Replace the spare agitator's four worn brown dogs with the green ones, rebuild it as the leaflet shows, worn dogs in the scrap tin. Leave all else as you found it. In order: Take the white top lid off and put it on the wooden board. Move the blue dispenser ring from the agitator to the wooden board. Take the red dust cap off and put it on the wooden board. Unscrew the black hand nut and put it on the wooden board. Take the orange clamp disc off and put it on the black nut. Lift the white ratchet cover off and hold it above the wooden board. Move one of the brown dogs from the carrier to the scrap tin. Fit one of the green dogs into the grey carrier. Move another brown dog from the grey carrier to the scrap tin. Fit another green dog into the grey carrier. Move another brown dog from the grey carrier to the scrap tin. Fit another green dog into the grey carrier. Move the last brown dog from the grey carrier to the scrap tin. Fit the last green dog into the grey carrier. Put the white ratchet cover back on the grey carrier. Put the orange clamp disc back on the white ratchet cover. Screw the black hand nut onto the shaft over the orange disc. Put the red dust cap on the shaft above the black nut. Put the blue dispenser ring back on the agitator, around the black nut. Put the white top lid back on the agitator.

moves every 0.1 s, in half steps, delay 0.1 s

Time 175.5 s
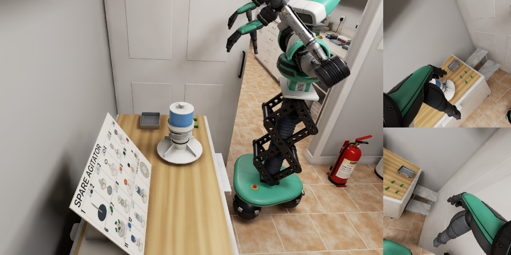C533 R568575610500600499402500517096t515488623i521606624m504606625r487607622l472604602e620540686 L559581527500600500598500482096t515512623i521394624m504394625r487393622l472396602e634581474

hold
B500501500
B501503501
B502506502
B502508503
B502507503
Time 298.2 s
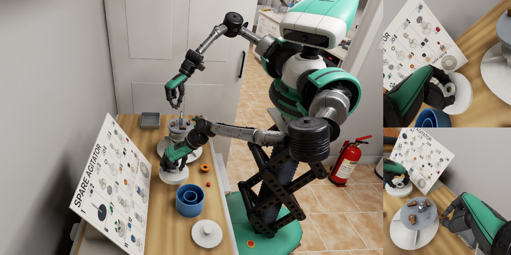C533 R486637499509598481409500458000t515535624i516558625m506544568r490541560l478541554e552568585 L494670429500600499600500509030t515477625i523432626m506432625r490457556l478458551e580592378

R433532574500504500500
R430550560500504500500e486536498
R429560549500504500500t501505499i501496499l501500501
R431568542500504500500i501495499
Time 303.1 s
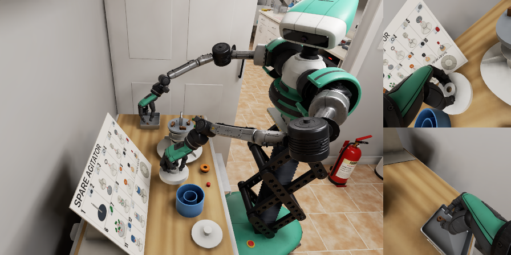C533 R452675526507598480407500464008t515530625i515563625m507544574r490541565l478539559e544599577 L494670429500600499600500509030t515477625i523432626m506432625r490457556l478458551e580592378

R550474525501470499500
R563494532500462500500e529500557
R568502533499458499500
R568504533499458499500
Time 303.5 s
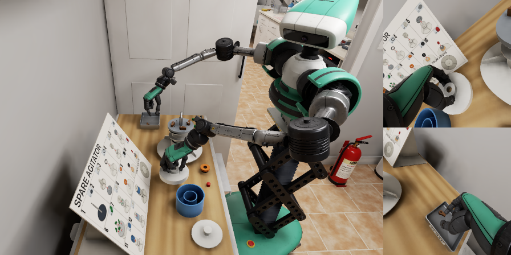C533 R463670532511598483418500443008t515530625i515563625m507544574r490540566l478539559e549598588 L494670429500600499600500509030t515477625i523432626m506432625r490457556l478458551e580592378

R569504532499456499500
R568504533499456499500
R566504532499458499500
R568504533499458499500
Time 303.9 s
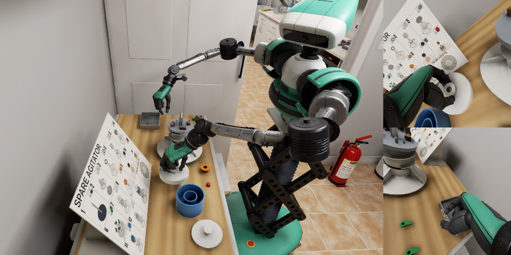C533 R475671538515598487435500424008t515530625i515563625m507544574r490540566l478539559e556601596 L494670429500600499600500509030t515477625i523432626m506432625r490457556l478458551e580592378

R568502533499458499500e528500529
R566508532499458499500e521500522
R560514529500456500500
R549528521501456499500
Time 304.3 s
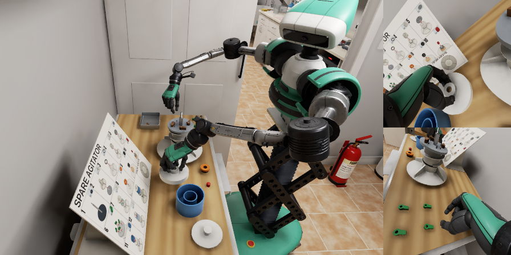C533 R489672544518598491460499409008t515530625i515563625m507544574r490540566l478539559e561601602 L494670429500600499600500509030t515477625i523432626m506432625r490457556l478458551e580592378

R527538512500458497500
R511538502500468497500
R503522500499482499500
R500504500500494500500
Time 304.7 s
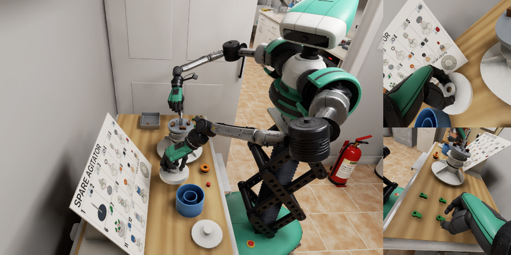C533 R494679547520598497484500401008t515530625i515563625m507544574r490540566l478539559e558605598 L494670429500600499600500509030t515477625i523432626m506432625r490457556l478458551e580592378

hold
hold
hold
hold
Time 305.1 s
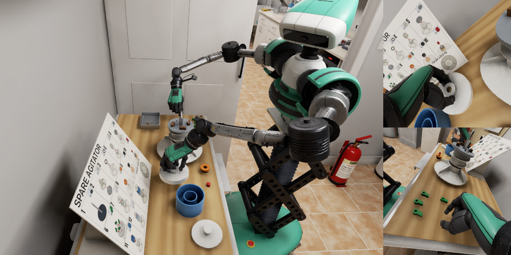C533 R494679547521598497485500401008t515530625i515563625m507544574r490540566l478539559e558605598 L494670429500600499600500509030t515477625i523432626m506432625r490457556l478458551e580592378

R522494494500498500500
R548484487500496500500
R574476479500494500500
R586472476500494500500e547478544
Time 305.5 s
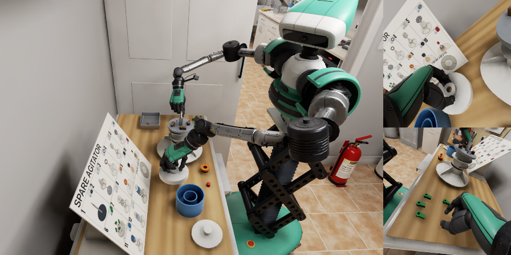C533 R500677545520598497487500401008t515530625i515563625m507544574r490540566l478539559e563603603 L494670429500600499600500509030t515477625i523432626m506432625r490457556l478458551e580592378

R581482477500494500500e542482537
R564498481499494499500e528488523
R539520487499494499500
R517532494499494499500
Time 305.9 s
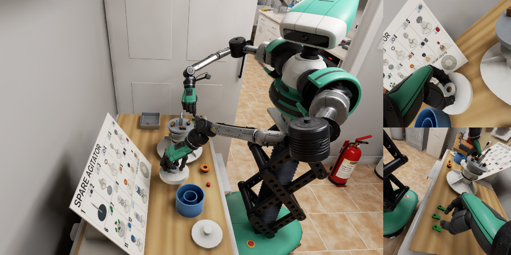C533 R514675541520598498491500400008t515530625i515563625m507544574r490540566l478539559e569601608 L495670429500600499600500509030t515477625i523432626m506432625r490457556l478458551e580592378

R506526500
hold
R500500500
hold
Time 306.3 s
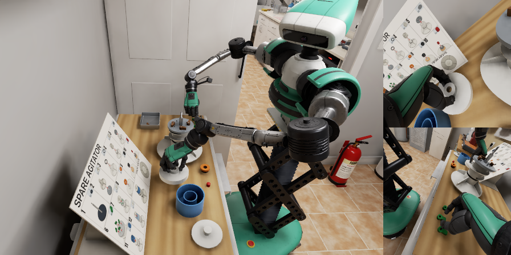C533 R516679540521598498493500400008t515530625i515563625m507544574r490540566l478539559e568602608 L494670429500600499600500509030t515477625i523432626m506432625r490457556l478458551e580592378

hold
R503510491500498500500
R505520486500496500500
R504524487
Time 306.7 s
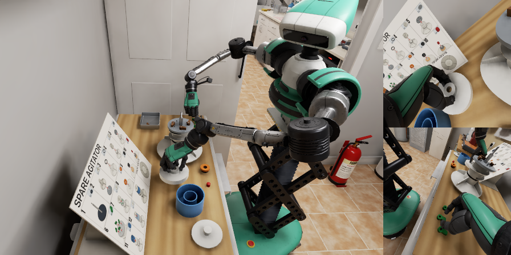C533 R516680539521598498494499400008t515530625i515563625m507544574r490540566l478539559e567603607 L494670429500600499600500509030t515477625i523432626m506432625r490457556l478458551e580592378

R501522496
R501522499
R503520500
R500512500
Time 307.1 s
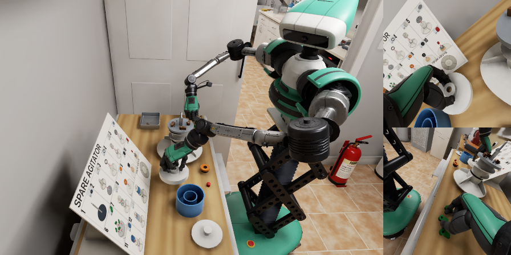C533 R516685538521598499495500400008t515530625i515563625m507544574r490540566l478539559e566605606 L494670429500600499600500509030t515477625i523432626m506432625r490457556l478458551e580592378

hold
hold
hold
R501502501t499506500i500495500
R501498501
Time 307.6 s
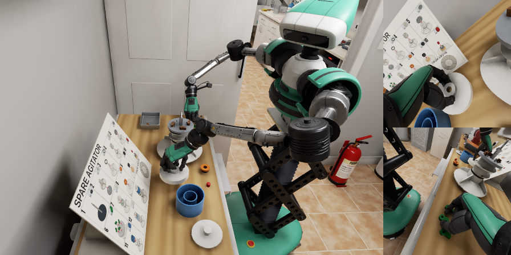C533 R516685538521598499495500400008t516530625i515563625m507544574r490540566l478539559e566605606 L494670429500600499600500509030t515477625i523432626m506432625r490457556l478458551e580592378

Ri501495500
R501498499500500500500t500508499i501494500
Rt500504500
Rt501505498i501496498
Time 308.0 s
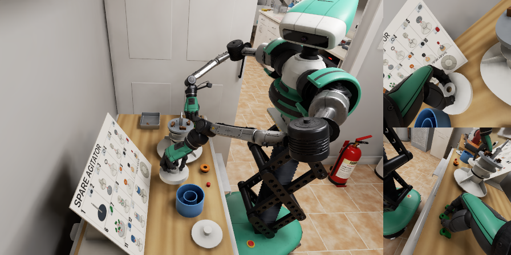C533 R516685538521598499495500400000t515536625i516558626m507544574r490540566l478539559e566604606 L494670429500600499600500509030t515477625i523432626m506432625r490457556l478458551e580592378

R501496501t501508497i501493497m500500497r500500497l501501498
R501492501
R500482500t501509498i501491498m500500497r500500497l501501497
R500470500m500500497r500500497
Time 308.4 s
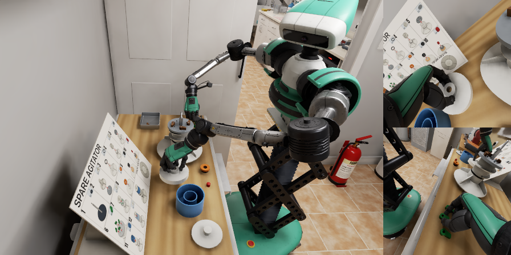C533 R516684538521598499495500400000t515537624i516558625m507544572r490540563l479540557e567604606 L494670429500600499600500509030t515477625i523432626m506432625r490457556l478458551e580592378

R500460500m500500497r500500497l500500498
R500460500
R500472500t501509497m500500497r500500497l500500498
hold
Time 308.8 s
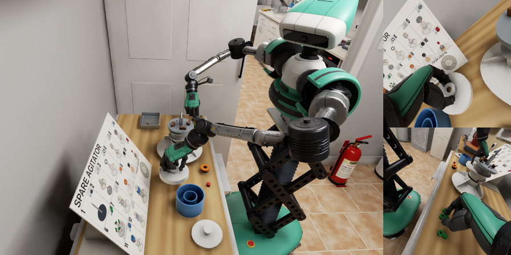C533 R516677538520598499495500400000t515537625i516557626m507544569r490540561l479540555e568602608 L494670429500600499600500509030t515477625i523432626m506432625r490457556l478458551e580592378

Rm500500497r500501498l500501498
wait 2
Rm500500499r500501499l500500499
R500496497
R495480485
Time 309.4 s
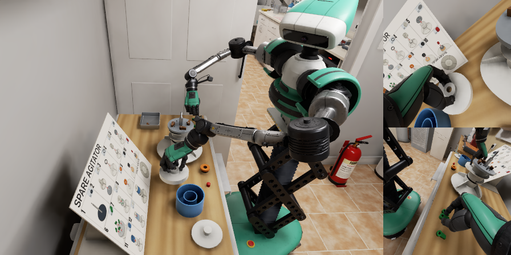C533 R516676538521598499495500400000t515537625i516557626m507544565r490542558l478541552e568602608 L494670429500600499600500509030t515477625i523432626m506432625r490457556l478458551e580592378

R490456469500502500500e486482492
R484432452
R480416440500504500500
R478410433
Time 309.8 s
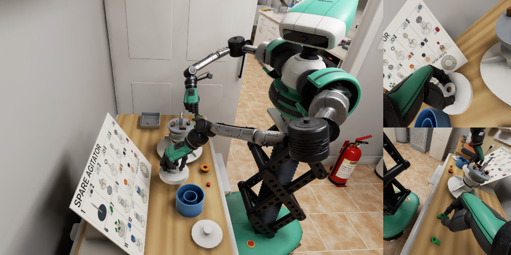C533 R514666531521598499494500400000t515537625i516557626m507544565r490542558l478541552e564598605 L494670429500600499600500509030t515477625i523432626m506432625r490457556l478458551e580592378

R478410433
R477410434500502500500e463468466
R477412434500504500500e462464462
R472420427500504500500
